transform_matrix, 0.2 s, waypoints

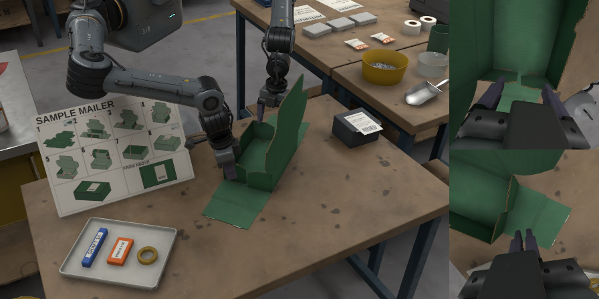R 517 -260 100, 11 18 -98, 63 -78 -7, 11. L 493 47 88, -1 -8 -100, -100 -10 2, 80. Base. Camera 1081 -1152 1002, -43 66 -61, 85 53 -2
right matrix: 0.771 0.626 0.113 0.517 0.604 -0.776 0.182 -0.260 0.202 -0.072 -0.977 0.100; gripper: 0.011
left matrix: 0.097 -0.995 -0.014 0.493 -0.992 -0.096 -0.076 0.047 0.075 0.022 -0.997 0.088; gripper: 0.080
base: 0.000 0.000 0.000

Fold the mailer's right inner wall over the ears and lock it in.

right matrix: 0.958 0.270 0.099 0.547 0.266 -0.962 0.056 -0.344 0.111 -0.027 -0.994 0.062; gripper: 0.004
left matrix: 0.098 -0.995 -0.017 0.490 -0.993 -0.096 -0.071 0.049 0.069 0.024 -0.997 0.081
